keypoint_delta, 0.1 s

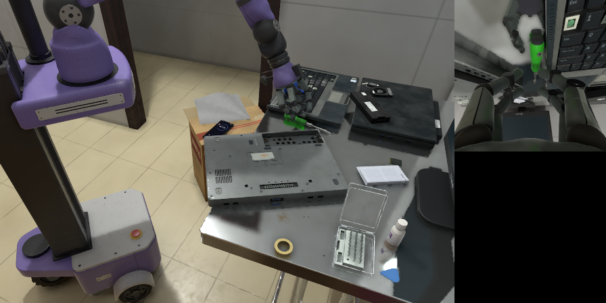R 215 549 841, 44 84 -32, 59 0 81, 25, tips 18 -21 147, 18 20 146, -18 21 147, -18 -21 146. Camera 1311, -1 64 77, 100 1 0

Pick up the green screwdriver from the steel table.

R499510500498501497503501504i500501500m500500500r500500500
